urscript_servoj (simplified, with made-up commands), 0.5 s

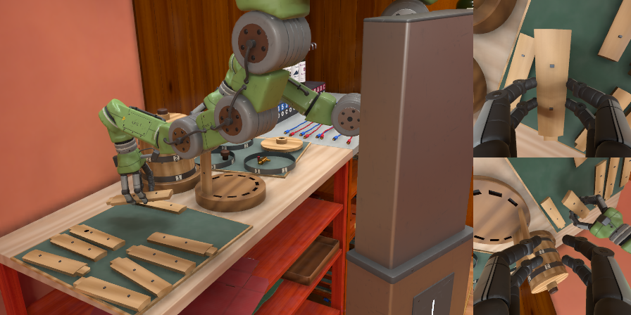R joints -35 -17 74 64 31 -103 -14, 525 110 255, 49 32 -81, 5 92 39, 31, tips 19 -23 146, 18 24 147, -18 23 146, -18 -23 147. L joints 15 24 30 43 54 -127 -12, 591 292 89, -4 -16 -99, -72 69 -8, 39, tips 19 26 146, 18 -28 146, -18 -29 146, -18 27 146. Torso joints 829. Base. Camera -606 755 643, 78 -53 -34, -57 -82 -5
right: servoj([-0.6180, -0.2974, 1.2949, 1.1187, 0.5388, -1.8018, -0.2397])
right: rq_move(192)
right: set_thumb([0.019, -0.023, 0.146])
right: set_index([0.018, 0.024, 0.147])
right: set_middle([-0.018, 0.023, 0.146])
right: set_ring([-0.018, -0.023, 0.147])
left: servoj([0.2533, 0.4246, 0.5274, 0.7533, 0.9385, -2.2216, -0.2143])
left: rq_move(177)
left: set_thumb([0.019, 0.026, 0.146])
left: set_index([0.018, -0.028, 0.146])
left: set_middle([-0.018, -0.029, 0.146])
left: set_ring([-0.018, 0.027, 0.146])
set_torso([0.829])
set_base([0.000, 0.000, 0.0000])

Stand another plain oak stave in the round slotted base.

right: servoj([-0.6427, -0.4282, 1.0716, 1.2674, 0.6438, -1.1613, -0.3065])
right: rq_move(193)
right: set_index([0.018, 0.024, 0.146])
right: set_middle([-0.018, 0.024, 0.146])
right: set_ring([-0.018, -0.024, 0.147])
left: servoj([0.4611, 0.1037, 1.1864, 0.3801, 1.5181, -2.6242, 0.6935])
left: rq_move(206)
left: set_thumb([0.019, 0.002, 0.136])
left: set_index([0.018, 0.008, 0.130])
left: set_middle([-0.018, 0.008, 0.130])
left: set_ring([-0.018, -0.009, 0.130])
set_base([0.000, 0.000, -0.0001])
